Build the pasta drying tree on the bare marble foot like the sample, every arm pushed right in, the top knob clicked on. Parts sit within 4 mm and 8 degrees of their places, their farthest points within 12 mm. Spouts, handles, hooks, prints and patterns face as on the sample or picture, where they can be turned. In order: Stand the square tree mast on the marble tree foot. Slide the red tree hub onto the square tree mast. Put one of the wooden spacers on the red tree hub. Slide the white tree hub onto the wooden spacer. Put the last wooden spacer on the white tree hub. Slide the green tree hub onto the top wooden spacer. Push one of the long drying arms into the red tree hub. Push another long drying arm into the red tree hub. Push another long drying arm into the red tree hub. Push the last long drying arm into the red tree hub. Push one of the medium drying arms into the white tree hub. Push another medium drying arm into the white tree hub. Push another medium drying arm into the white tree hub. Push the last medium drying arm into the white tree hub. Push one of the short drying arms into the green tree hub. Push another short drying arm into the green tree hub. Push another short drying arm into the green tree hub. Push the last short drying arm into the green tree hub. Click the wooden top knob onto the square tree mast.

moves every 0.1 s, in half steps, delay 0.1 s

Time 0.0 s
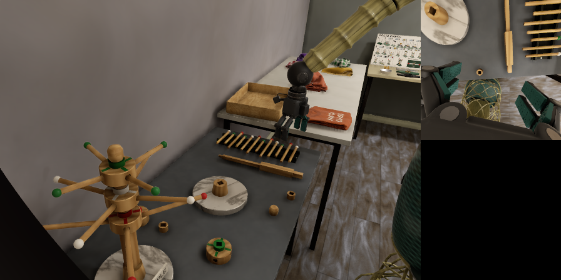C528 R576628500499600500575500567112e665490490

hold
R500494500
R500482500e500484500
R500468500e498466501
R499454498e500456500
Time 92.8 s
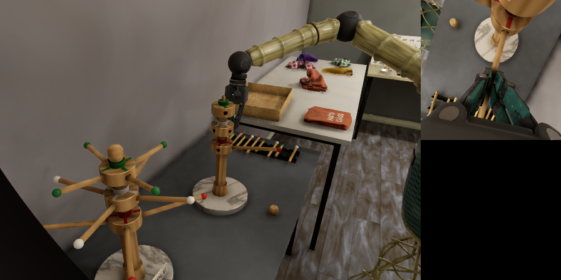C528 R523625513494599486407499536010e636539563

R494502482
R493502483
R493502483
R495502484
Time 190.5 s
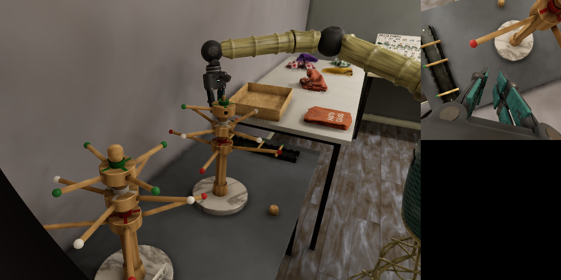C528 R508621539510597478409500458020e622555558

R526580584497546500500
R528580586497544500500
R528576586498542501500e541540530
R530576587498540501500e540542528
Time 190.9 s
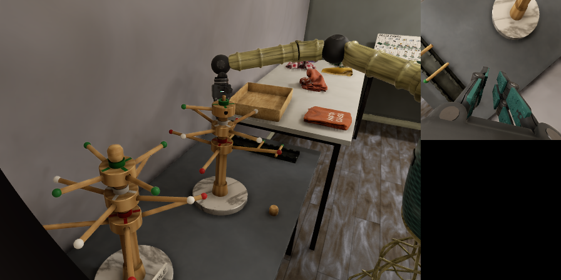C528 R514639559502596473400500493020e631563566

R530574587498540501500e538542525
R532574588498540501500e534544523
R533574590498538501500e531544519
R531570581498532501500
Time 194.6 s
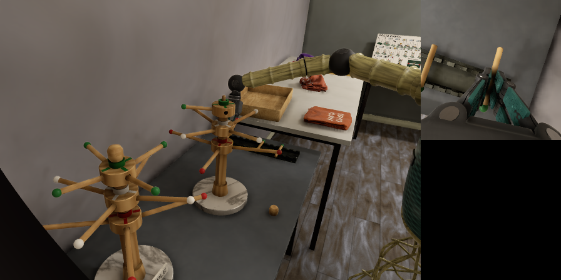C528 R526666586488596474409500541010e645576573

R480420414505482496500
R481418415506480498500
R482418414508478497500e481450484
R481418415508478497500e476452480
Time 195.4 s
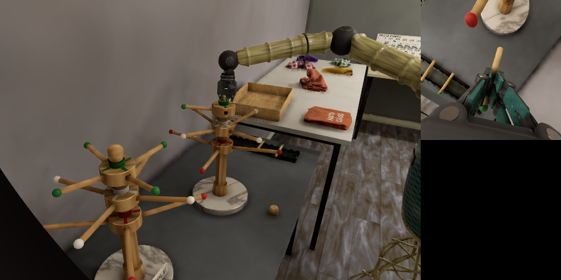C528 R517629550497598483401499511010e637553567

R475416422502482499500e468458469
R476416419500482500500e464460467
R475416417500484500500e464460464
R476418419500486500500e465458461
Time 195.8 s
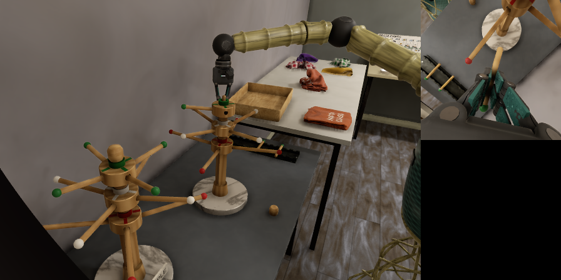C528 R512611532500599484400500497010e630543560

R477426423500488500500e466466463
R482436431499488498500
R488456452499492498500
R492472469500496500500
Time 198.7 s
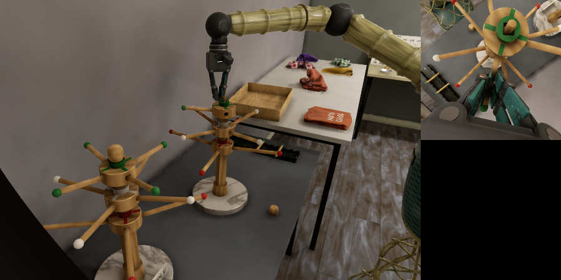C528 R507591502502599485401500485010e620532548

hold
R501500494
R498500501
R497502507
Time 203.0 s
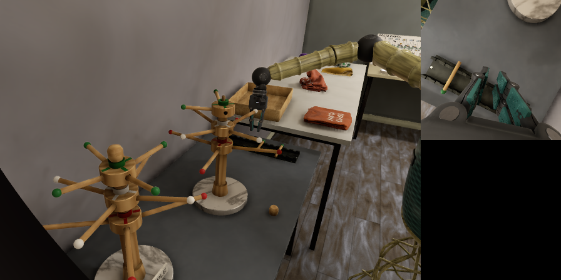C528 R555654564492596474404500529020e675565582

R540574552498522501500e537532507
R529556541498518501500e531526505
R520538525498512501500
R511520515
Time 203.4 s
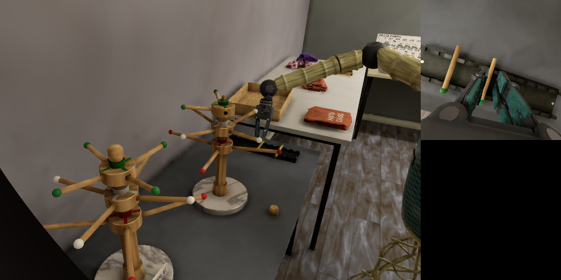C528 R564670576487595472410500544020e683572584

R505508504
hold
R499498498
hold
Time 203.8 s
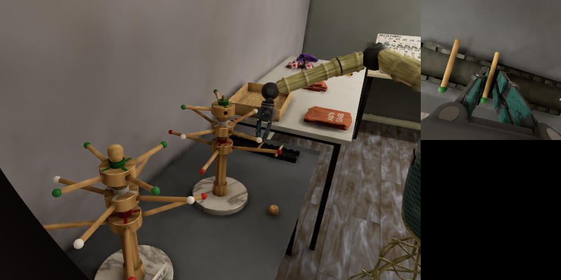C528 R565673577486595472411500546020e685574584

R499504498
R500512500500502500500
R500522500
R500532500
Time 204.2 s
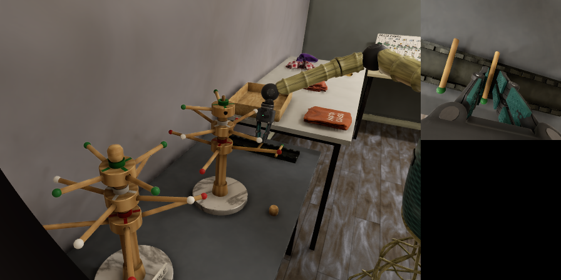C528 R565675578486595473411500547020e684574584

R499534498
R499526498
R500514497
hold
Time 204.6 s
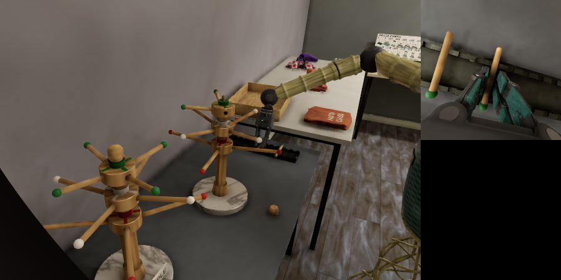C528 R565681578486595472412500547020e682576584

hold
R500498500501500502480
hold
hold
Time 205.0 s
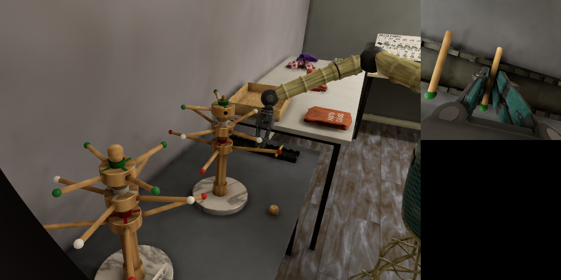C528 R565682578485595473411500547012e682576584

hold
hold
hold
R499490498
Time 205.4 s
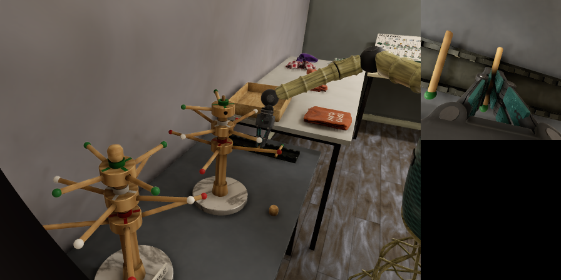C528 R565682578485595473411499547010e683576584

R499478496502502499500
R498458487502504499500e513486501
R496442474502508499500
R493424456500514497500
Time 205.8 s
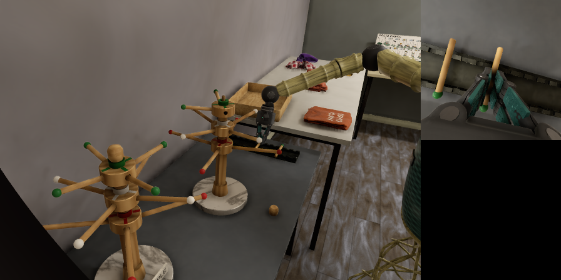C528 R565675576485595474413499549010e684574584

R488414442502518496500
R485408432505522496500e502452496
R483406428505524496500e499456496
R483404428504524495500e491454494
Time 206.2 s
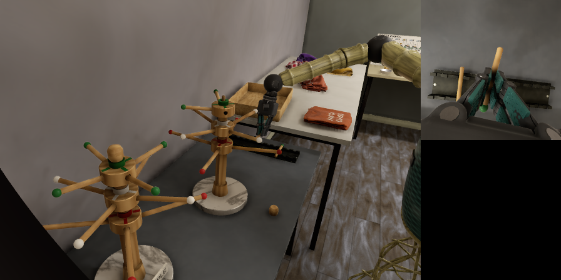C528 R562657563483596479421499561010e686565583

R481404430504524495500
R481406432504526495500
R481406432503526493500
R478406432503528493500e468446483
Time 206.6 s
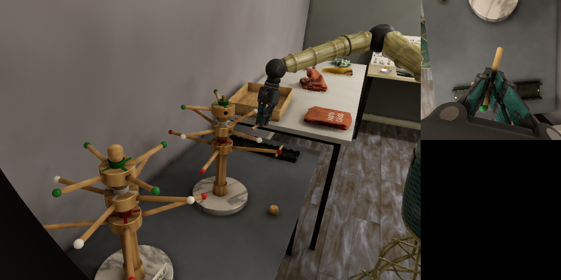C528 R558636548483597486434499575010e683553582

R477406430504528495500e466446480
R477410430502528496500e460440475
R473410426502528496500e457434472
R473416421502528496500e452436468
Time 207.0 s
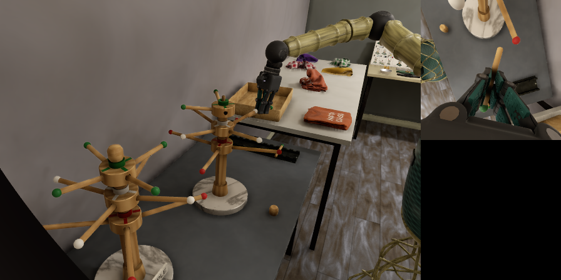C528 R553615533484598491452500588010e676540577

R474422416502528496500e450438465
R474432410500526497500e449442463
R474438403499524498500e445444458
R475450397499522498500e443448455
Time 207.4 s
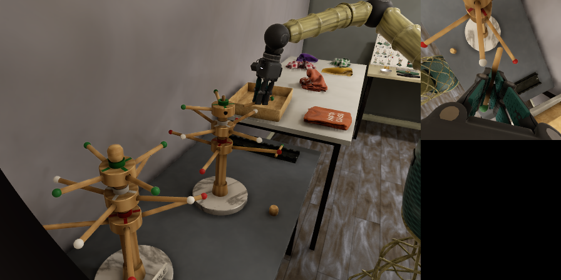C528 R547599514484599496471499596010e665526569

R474462396500518500500e442452453
R475474404498512501500e446460455
R480484418498506501500e453470462
R487492445e467484475
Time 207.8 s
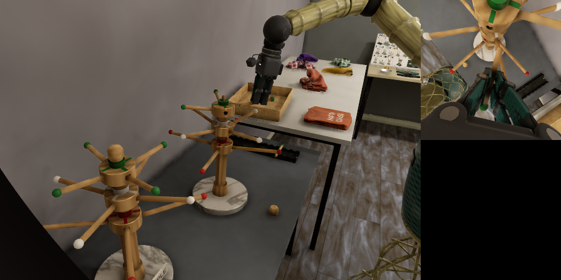C528 R542591492484599498483500599010e652515559

R491496470e481494487
R495500486e492500496
R499500496500502500500e497500500
hold
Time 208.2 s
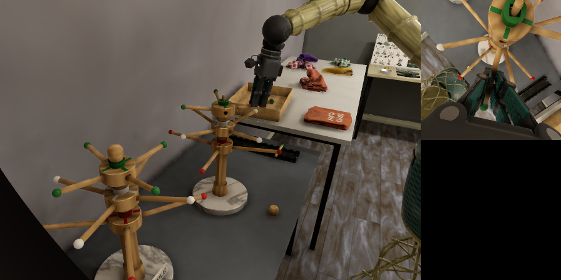C528 R540590486484599497484500599010e647513555

hold
R496500501
R492500499
R488500497
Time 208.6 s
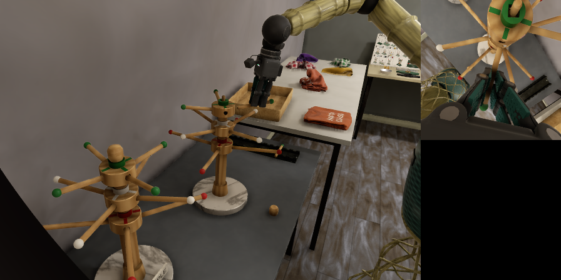C528 R540590486484599497484500599010e646513555

R485500496
R483500497
R483500497
R483500497
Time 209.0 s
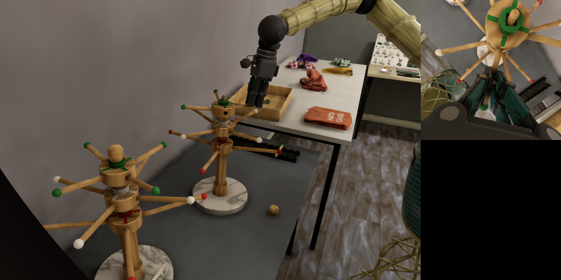C528 R536590485484599497484500599010e644513553

R483500497
R480500497
R479502498
R479502495
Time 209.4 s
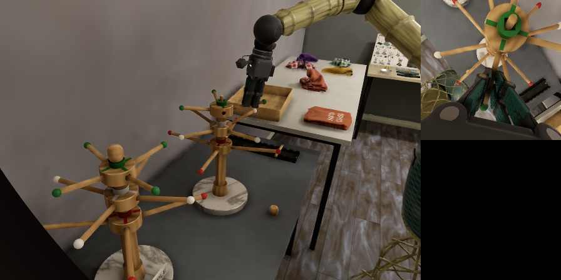C528 R533590485485599497484500599010e641513552

R480502497
R480502497e488508497
R483502497
R488500497
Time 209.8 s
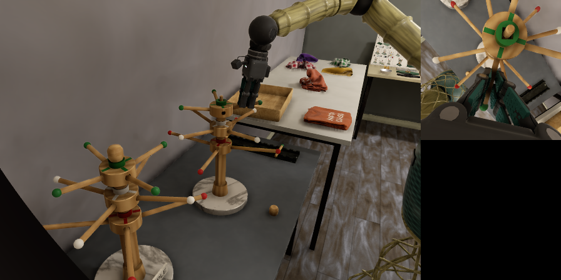C528 R530591484485599498484500599010e638514550

R493500497
R500502500
R506502501
R508502501
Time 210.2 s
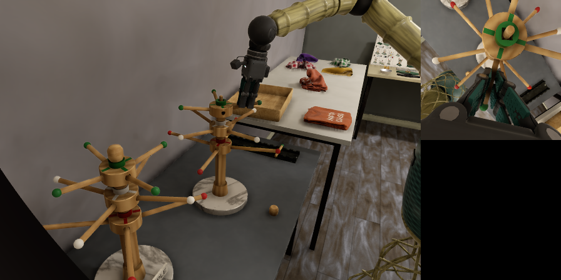C528 R530591484484599498484500599010e638514550

R507502500
R504502499
hold
hold
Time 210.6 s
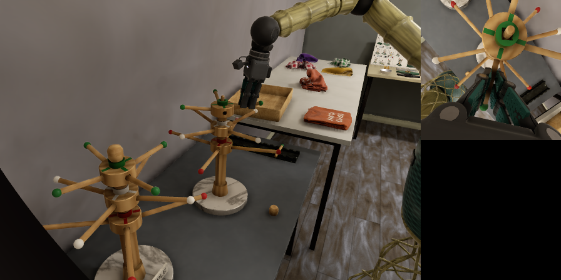C528 R531591484483599497484500599010e639513551

R500500500500500500523
hold
hold
hold
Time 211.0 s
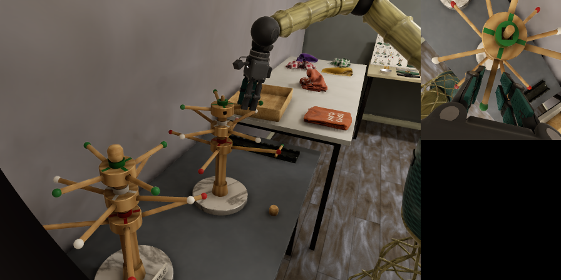C528 R531591484483599497484500599033e639514551

hold
R500490500
R501480502
R505466506500498500500e512494503
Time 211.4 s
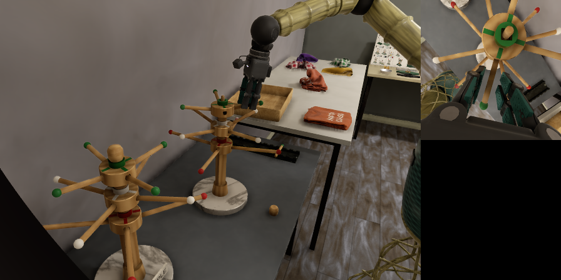C528 R531590484483599497484500599033e639513551

R509458516500496500500e523496511
R518462539500490503500e539502524
R529476558500480503487e555516539
R542498576498468504500e567538555
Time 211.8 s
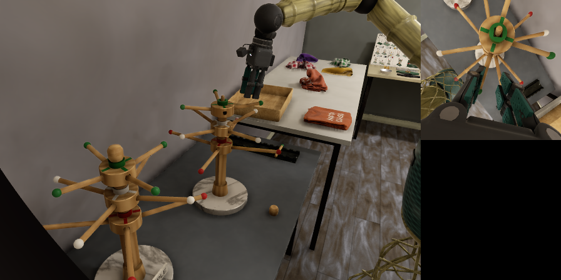C528 R534582491482598496478500598033e645512554

R546524585498458504500e574558565
R549546585498452504500e574570565
R550562580498450504500e568574557
R548574574497450502500e565576552
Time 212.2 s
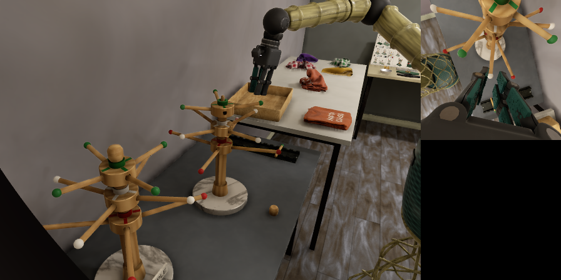C528 R544589509481598489448500586020e660524567

R548582566497452502500e559574544
R547586565498456501500e556568536
R545588562498460501500e552568531
R545588559497466502500
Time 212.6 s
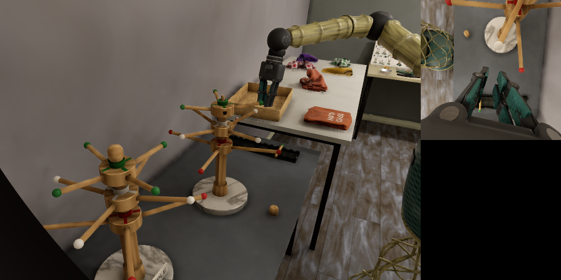C528 R555607524485597481422500562020e674540577

R544588557497474502500
R544590557497482502500
R544590557498488501500e551554515
R544590557498494501500e551552513
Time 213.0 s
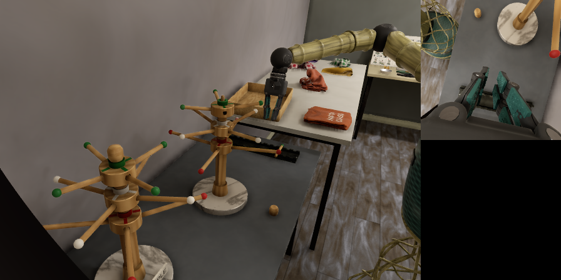C528 R565627537487596476412500547020e686553582

R544590557497500502500e551548510
R544590557e549542506
R545590556498500501500e545540504
R544590557498500501500e544538503
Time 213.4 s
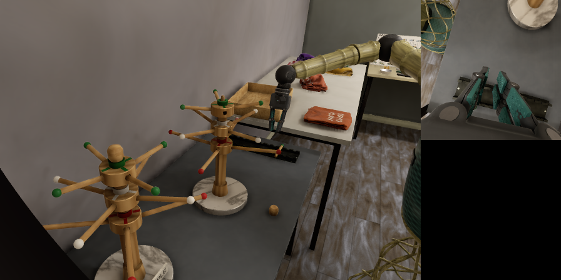C528 R575648550487596474411500546020e697564584

R544588557e538536502
R539582551
R533572543
R525552531500500500500
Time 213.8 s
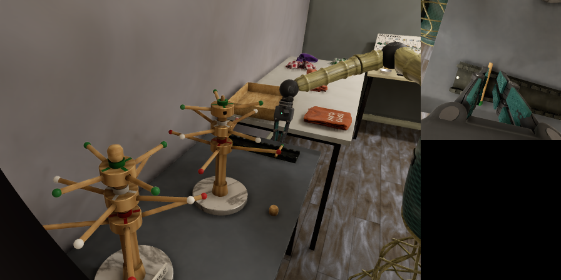C528 R584667562486595473411500546020e705572584

R515530521
R507514507
hold
hold
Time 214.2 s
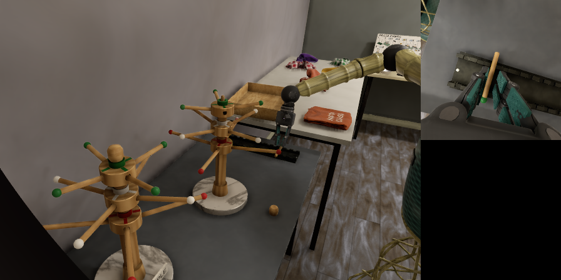C528 R587673566486595472411500546020e707574584

hold
R499508498
R499518498
R500530500
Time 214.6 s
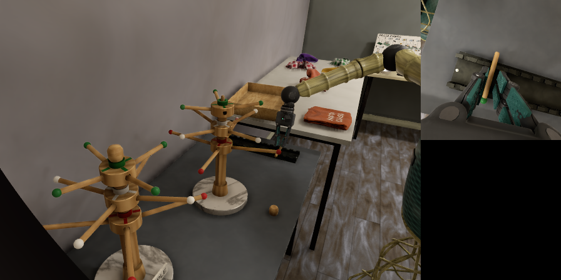C528 R587674566486595473411500546020e707574584

R500534500501502502500
R502528499e496516501
R502518499
R500508500500500500500
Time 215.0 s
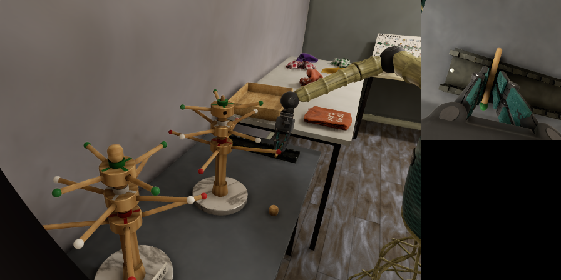C528 R587681566485595473412500547020e705576585

hold
hold
R500500497500500500480
hold
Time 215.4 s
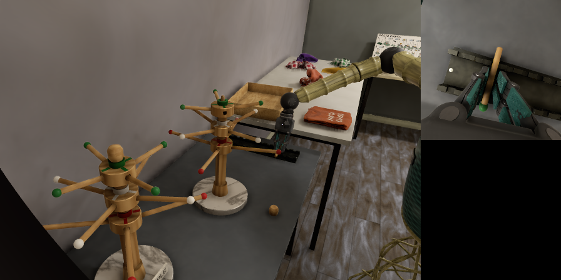C528 R587682566485595473412500547020e705577585

hold
hold
hold
hold
R499490498
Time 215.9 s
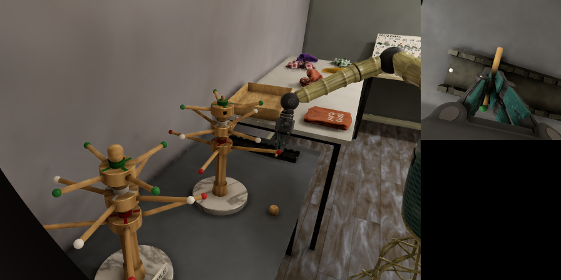C528 R587682566486595473412500547010e705577585

R498476497
R495458489
R489440478502504499500
R481424460502510499500
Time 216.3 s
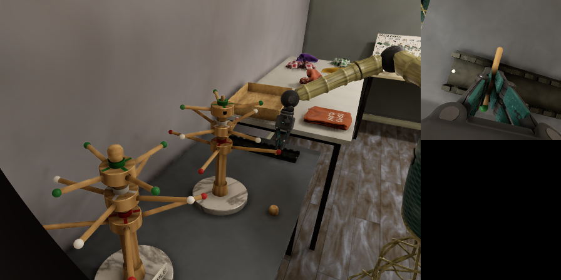C528 R587677565485595473412500547010e706575584

R473418443502518499500e494476499
R468416429502526499500e489472498
R467416420500534497500e482466498
R467418417500538497500e474468499
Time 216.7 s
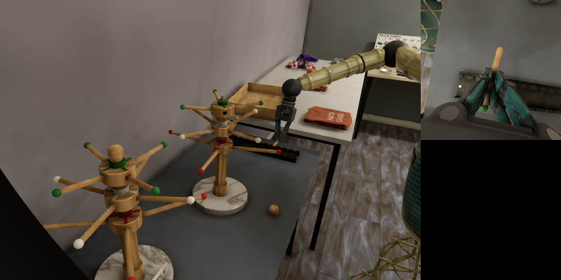C528 R581660554482596477419499558010e705569584

R468420415500542497500
R471426412500544497500
R472426409500546497500
R472428407500548497500e440452489
